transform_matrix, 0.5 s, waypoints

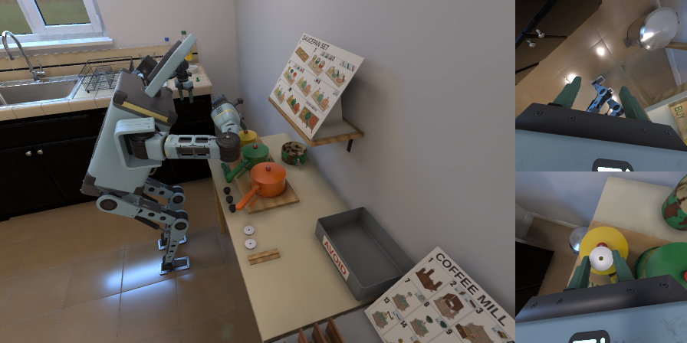R 543 4 912, 51 28 -81, 50 -87 1, 40. L 300 424 935, -1 1 -100, 66 -75 -1, 70. Base. Camera 231 -1246 1602, 24 75 -62, 95 -31 -1
right matrix: 0.701 0.495 0.513 0.543 0.408 -0.869 0.281 0.004 0.585 0.013 -0.811 0.912; gripper: 0.040
left matrix: 0.749 0.662 -0.010 0.300 0.662 -0.749 0.005 0.424 -0.004 -0.010 -1.000 0.935; gripper: 0.070
base: 0.000 0.000 0.000

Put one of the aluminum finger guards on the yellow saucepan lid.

right matrix: 0.701 0.497 0.512 0.543 0.410 -0.868 0.282 0.003 0.584 0.012 -0.812 0.910; gripper: 0.030
left matrix: 0.749 0.662 -0.010 0.300 0.662 -0.749 0.004 0.424 -0.005 -0.010 -1.000 0.935
